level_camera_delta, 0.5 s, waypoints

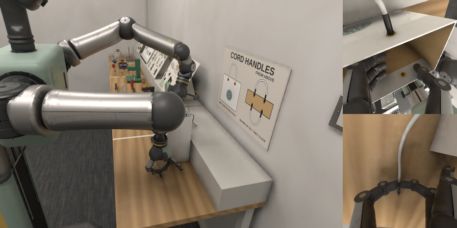R -25 642 715, 0 100 0, 89 0 46, 0, tips 0 -11 129, 23 93 138, 0 6 131, -23 94 136. L 19 447 879, -27 88 -39, -1 -41 -91, 57, tips 0 38 145, 23 -36 146, 0 -36 147, -23 -36 146. Base. Camera 659, 2 45 89, 100 -4 0

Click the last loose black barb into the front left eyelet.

R500487500500501500501t500507496i500499500m500488493r500491505 L499501500500500500501t500500500i500500500m500500500r500500500 B500500500
